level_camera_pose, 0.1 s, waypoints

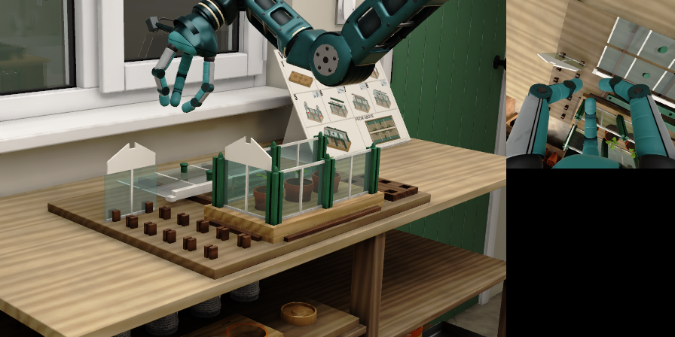R -135 260 1479, -27 96 -7, 76 25 60, 29, tips 0 -23 153, 20 11 152, -20 11 152. Base. Camera 1380, 1 25 97, 100 -3 0
R466565620473596493576525560029t500500500i500500500m500500500 B500500500

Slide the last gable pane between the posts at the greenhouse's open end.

R466571620473596493576526560029i499500500m499500500
